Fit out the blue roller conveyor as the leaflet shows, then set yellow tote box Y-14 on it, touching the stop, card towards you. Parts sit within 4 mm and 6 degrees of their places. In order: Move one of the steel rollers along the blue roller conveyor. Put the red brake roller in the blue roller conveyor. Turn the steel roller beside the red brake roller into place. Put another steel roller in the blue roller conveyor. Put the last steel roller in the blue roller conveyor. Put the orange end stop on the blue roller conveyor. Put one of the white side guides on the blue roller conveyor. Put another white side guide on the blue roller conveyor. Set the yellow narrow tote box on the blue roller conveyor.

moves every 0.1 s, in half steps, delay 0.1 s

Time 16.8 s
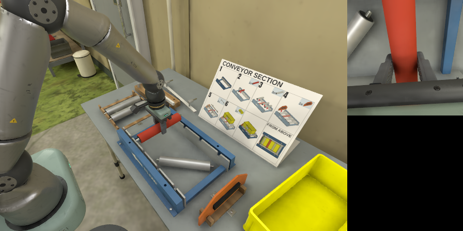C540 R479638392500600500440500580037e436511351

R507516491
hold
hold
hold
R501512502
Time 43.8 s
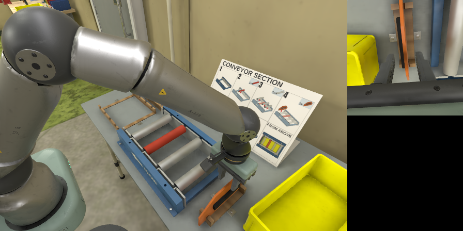C540 R530628325500600500440500580036e455519316

R500528500500500500495
R501542502
R501548502500500500497
R500542500
R500530500
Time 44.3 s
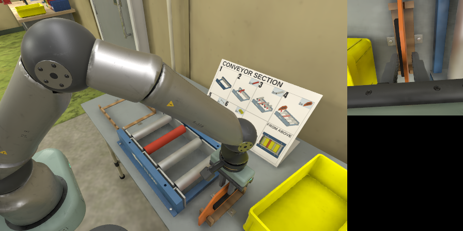C540 R530637325500600500440500580022e458523316

R500514500
hold
R500500500
R500500500500500500478
hold
R500500500
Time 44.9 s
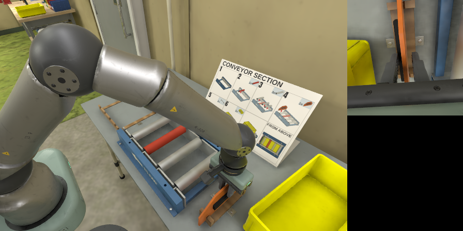C540 R530640325500600500440500580022e460524316

hold
hold
hold
R500478500
R499454503
R495426508
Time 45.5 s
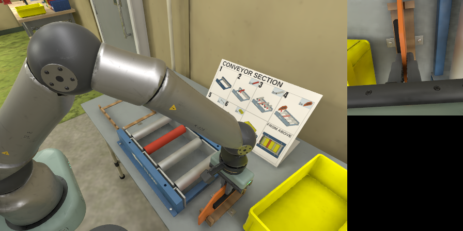C540 R530639325499600500440500580006e460524316

R486412518
R467422544
R450446566
R440468580
R437480583
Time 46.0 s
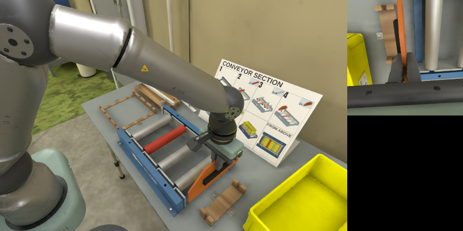C540 R523620334500600500440500580006e448513320

R435490584
R436494586
R436496586
R436496586
R435496584
